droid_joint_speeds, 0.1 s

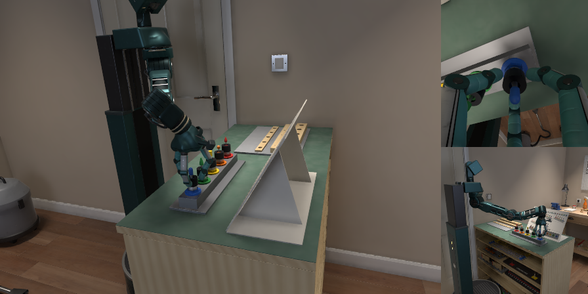R joints 56 67 43 43 -111 97, 460 -437 950, 0 0 -100, -73 -68 0, 40, tips 0 -28 152, 24 14 152, -25 14 152. Torso joints 590. Base. Camera 905 -1141 1332, -41 85 -33, 91 42 -7

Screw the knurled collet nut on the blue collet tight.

[-0.02, 0.70, -1.60, -0.28, 0.08, -1.34, 0.72, 0.000, 0.000, 0.000, 0.000, 0.000, 0.000, 0.000, 0.000, 0.000, 0.001, 0.000, 0.000, 0.00]
